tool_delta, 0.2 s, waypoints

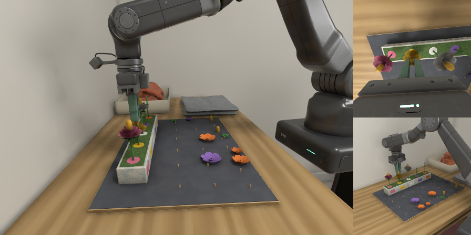R -120 163 498, 0 100 0, -3 0 100, 13. Camera 309, -1 33 95, 100 3 0

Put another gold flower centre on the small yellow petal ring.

R500500505500500500496
